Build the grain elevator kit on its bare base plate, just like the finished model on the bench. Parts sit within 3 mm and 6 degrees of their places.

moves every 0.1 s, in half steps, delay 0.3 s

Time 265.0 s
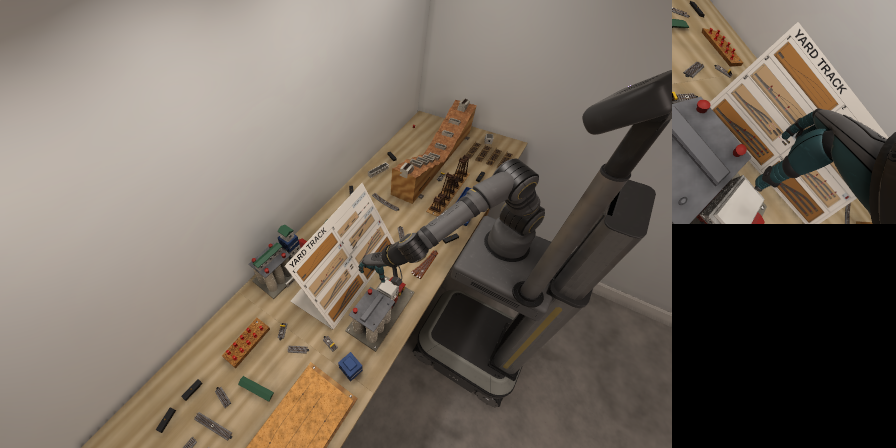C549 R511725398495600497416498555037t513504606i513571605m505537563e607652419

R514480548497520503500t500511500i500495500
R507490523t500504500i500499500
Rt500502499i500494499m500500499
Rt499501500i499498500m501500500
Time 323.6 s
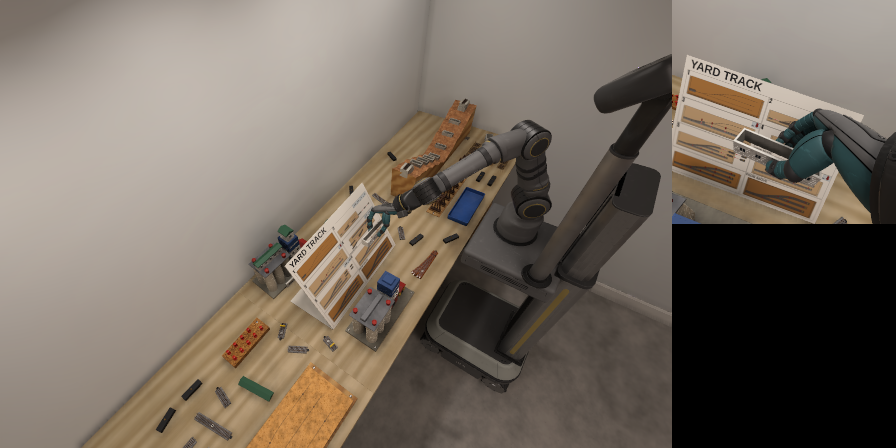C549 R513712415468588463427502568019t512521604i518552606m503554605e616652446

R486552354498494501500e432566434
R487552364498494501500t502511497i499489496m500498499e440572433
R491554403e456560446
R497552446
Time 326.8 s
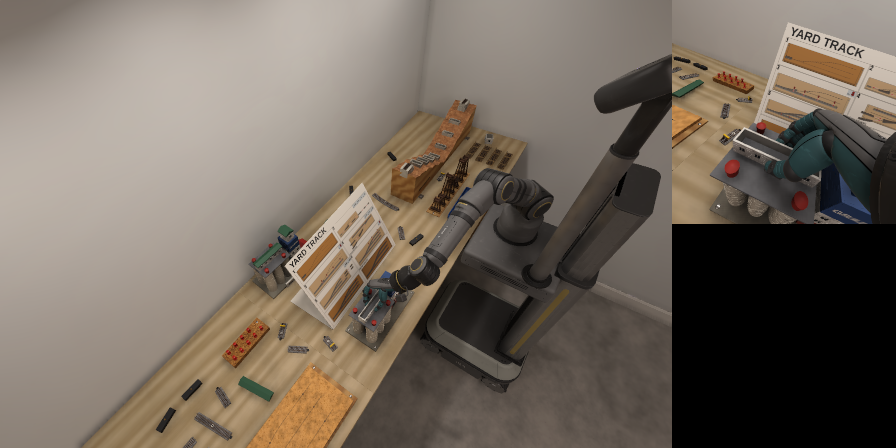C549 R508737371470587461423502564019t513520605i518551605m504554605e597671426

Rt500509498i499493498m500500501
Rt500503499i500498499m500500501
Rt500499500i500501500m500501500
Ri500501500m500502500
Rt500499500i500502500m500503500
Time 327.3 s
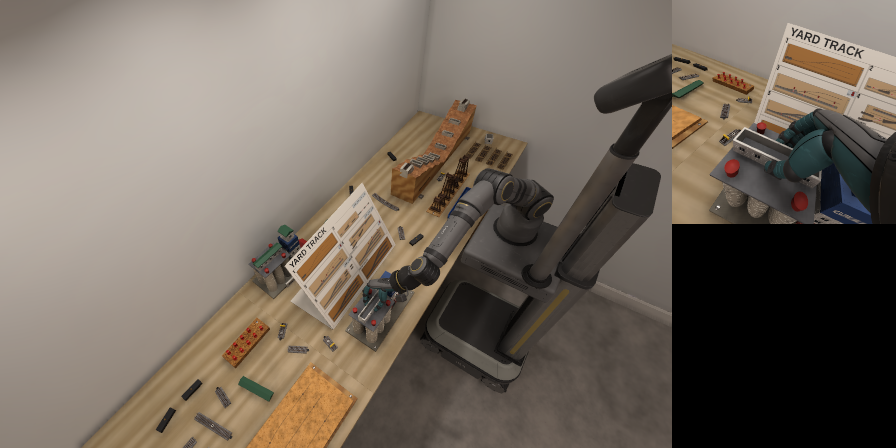C549 R508737371470587461423502564021t513519605i518552605m504553605e597672426

R501502504t500498500i500503500m500504500
Rt500495500i500507500m500508501
Ri500509500m500511501
Rt500499500m499511502
Rm499510502
R499498503t500502500m499508502
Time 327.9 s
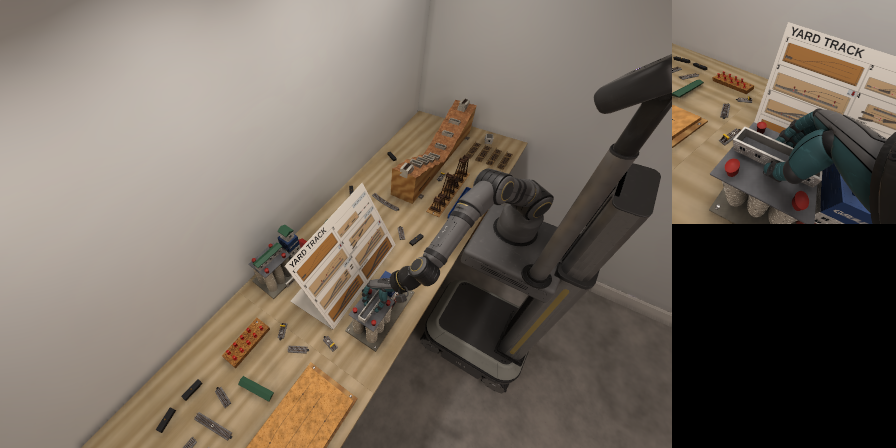C549 R508738371470587461423502564029t513515605i518557606m504556604e597671426

R499480503
R502456506t500498500i499502500m499509501
R514426527502504499500t500492500i499508500m500510500
R529410553503510497500t500491500i500509500m500505499
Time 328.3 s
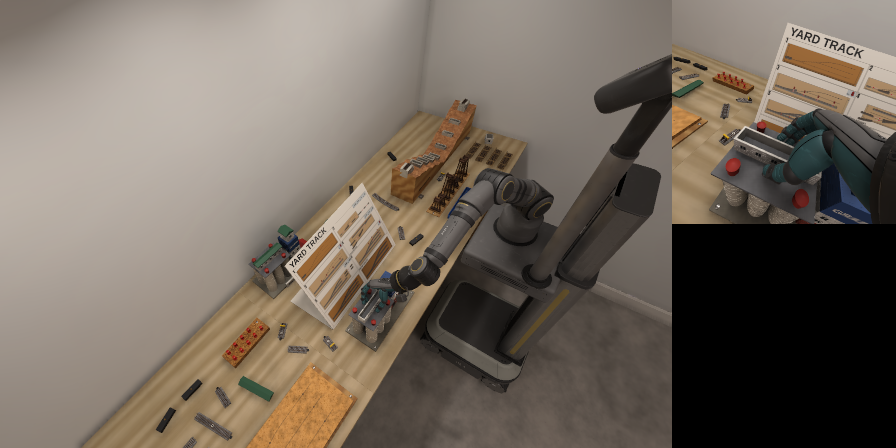C549 R508737371470587461423502564035t513515605i518563605m503564605e597671426

R549422591507518495500m501501500
R563446617508524493500
R572466635509528490500i500501500m500499500
R573472643509528490500
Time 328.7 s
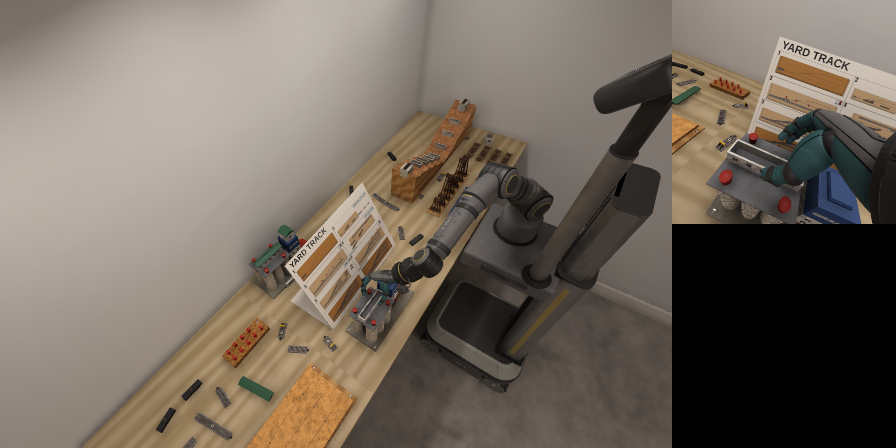C549 R511725377470588463426502567050t513509605i518570606m503574605e603663432

R568476647509528490500
R562480652507526491500
R550484656507524491500
R541488660505520492500
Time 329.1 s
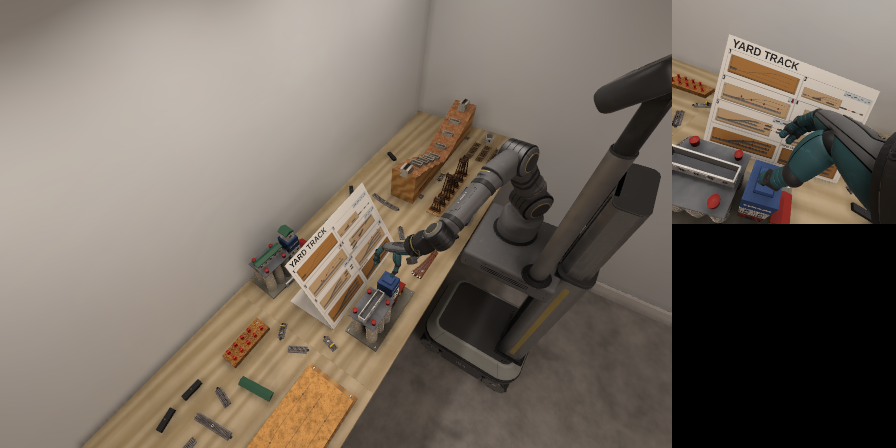C549 R523719399469591473437502578053t513507605i518572605m503572605e617652440

R531494661505518492500
R523496664504516492500
R519498664504514492500
R516498663502512495500
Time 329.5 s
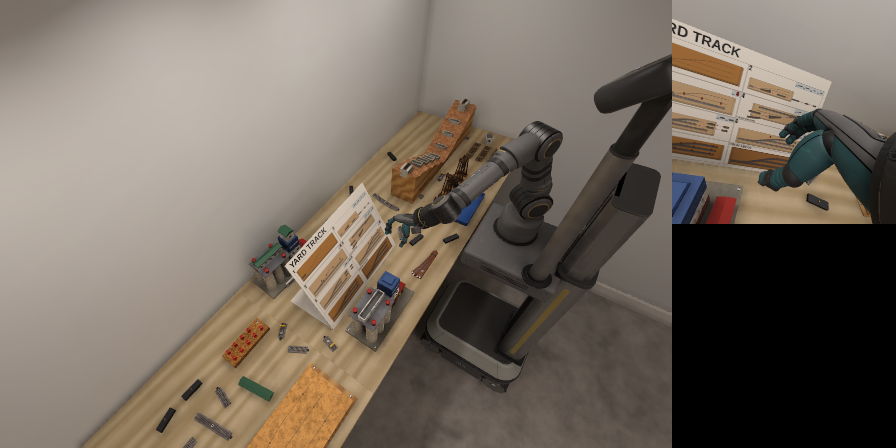C549 R531716426469593480448501585053t513506605i518572605m503572605e630647446

R515500663502512495500
R515500663502512495500
R515498663504514494500
R515498663504514494500
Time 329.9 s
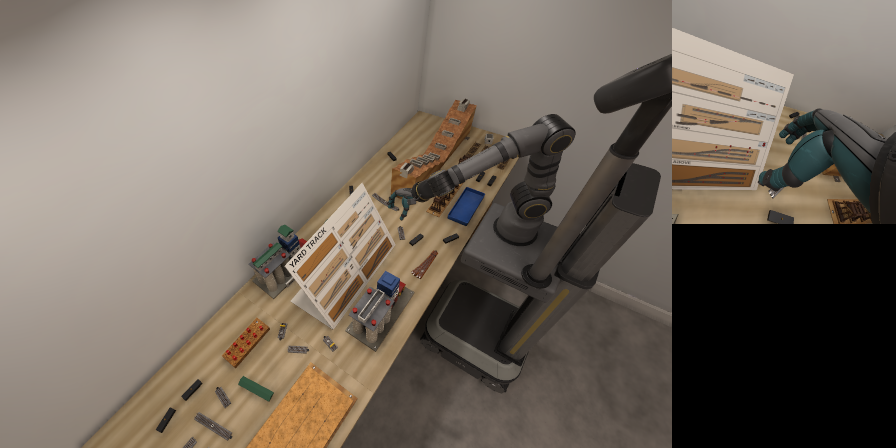C549 R535716454472595484455502589053t513506605i518572605m503572605e636646448

R516500663502514495500
R518500662503512497500
R530500660503512497500
R543498655502514495500
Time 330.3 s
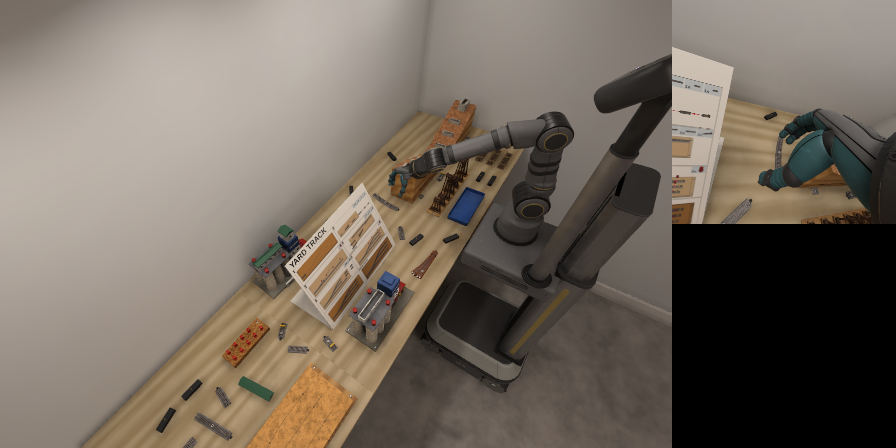C549 R537716482474596488462502593053t513506605i518572605m503572605e634646452

R569498643502514495500
R593498627502514495500
R616498610502512495500
R630498594502512495500
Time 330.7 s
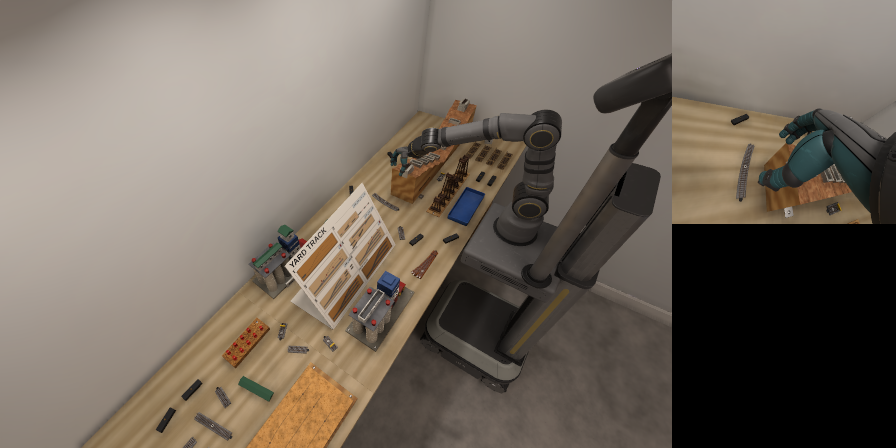C549 R543716510476597491469502595053t513506605i518572605m503572605e631647456

R638500583502512495500
R640500578502512495500
R642500577502512493500
R640500578502512493500
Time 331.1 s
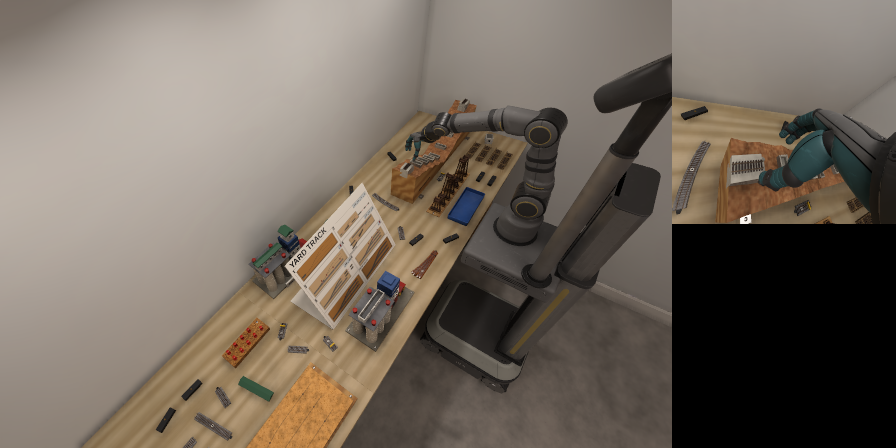C549 R563716529478597493477501597053t513506605i518572605m503572605e637646456

R641500579502512493500
R641500579502512495500
R643500579500512496500
R641500579500512494500
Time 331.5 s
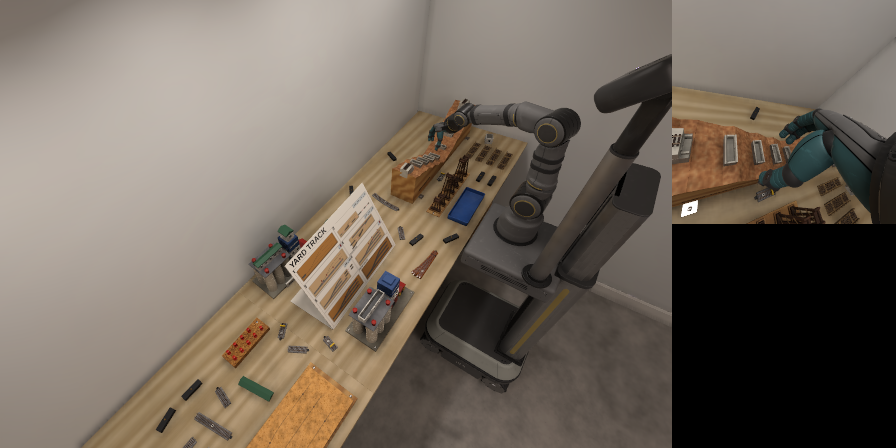C549 R588716542481598496484501599053t513506605i518572605m503572605e642646455

R641502579500512494500
R638506583502512493500
R633516587502514493500
R626528591501516491500
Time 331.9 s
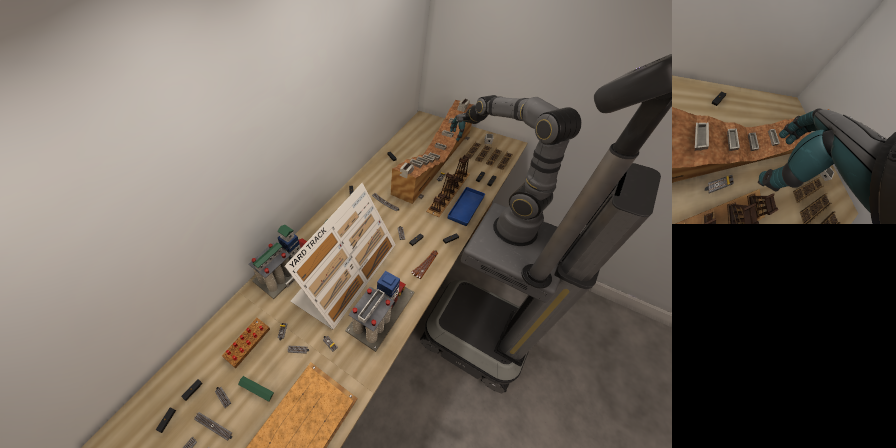C549 R613716556483599497491501600053t513506605i518572605m503572605e641646459

R616546599501518491500
R605560604503518490500
R594572608502520489500
R587580611500522489500
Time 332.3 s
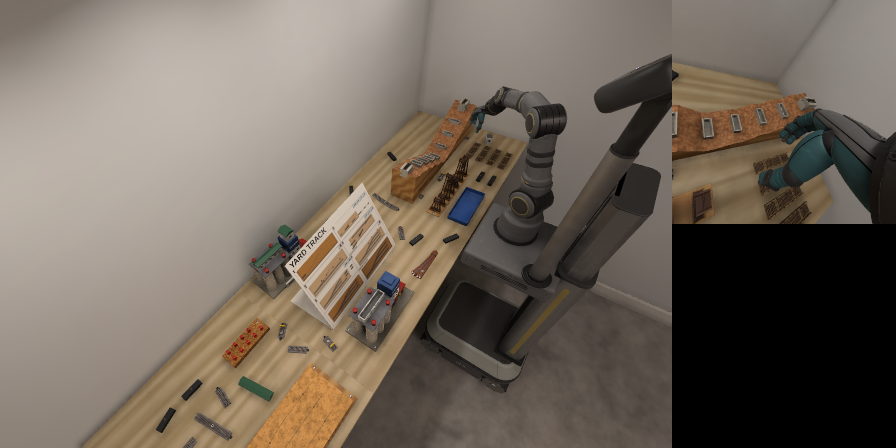C549 R636719571487599499500501600053t513506605i518572605m503572605e637650473

R582584610500524489500
R580586611500524489500
R577584608500522489500
R572584601501520491500
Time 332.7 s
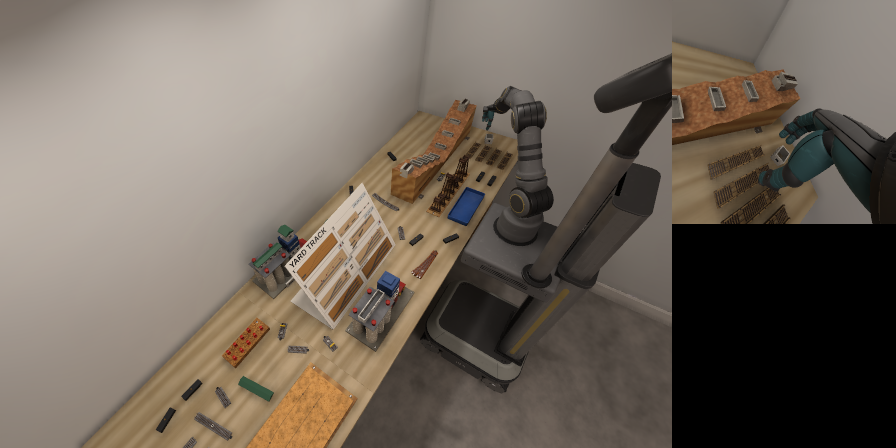C549 R653731589493600500512501599053t513506605i518572605m503572605e637663494

R548578572502514493500
R526566540
R506540515
R500518504502502499500
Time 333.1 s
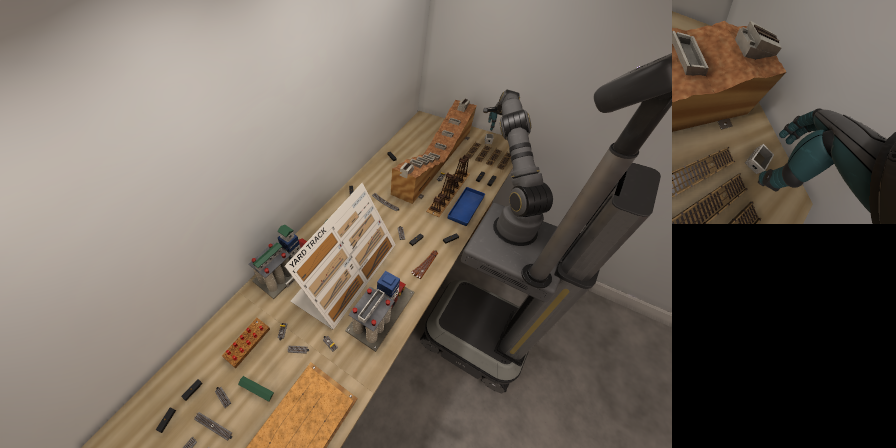C549 R667746608499600499525501597053t513506605i518572605m503572605e642685510

hold
hold
hold
hold
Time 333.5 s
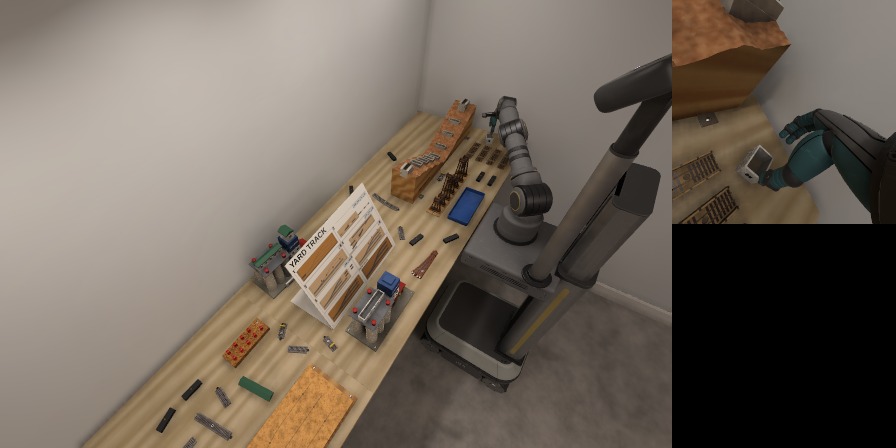C549 R669753611500600500527500596053t513506605i518572605m503572605e643690511

hold
R497498499
R497500497
hold
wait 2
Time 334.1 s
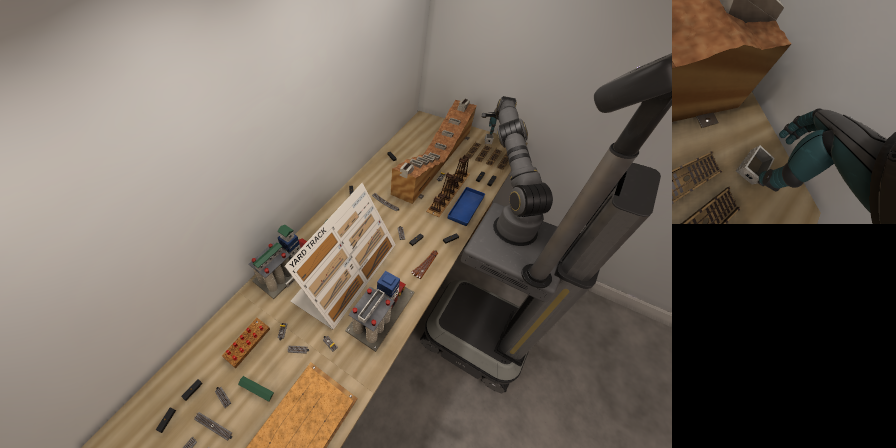C549 R669753611500600500527500596053t513506605i518572605m503572605e642690511

R500512500
R502526499500498500500
R501546497
R501558497t500502500i500498500m500497500
R501558497t500504500i500496500m500495500
